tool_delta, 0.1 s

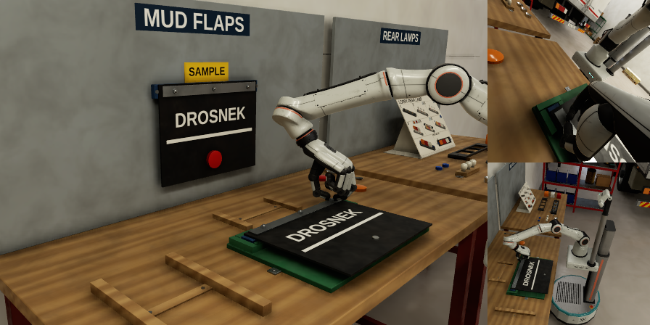R 264 416 1257, -1 100 2, 96 1 -28, 0, tips 24 51 155, 26 79 157, 9 63 94, -15 60 84, -31 58 76. Base. Camera 460, 0 23 97, 100 -1 0

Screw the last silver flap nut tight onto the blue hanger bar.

R501498503500499550500t502511495i502491495m500500498r500501498l501501498 B500500500
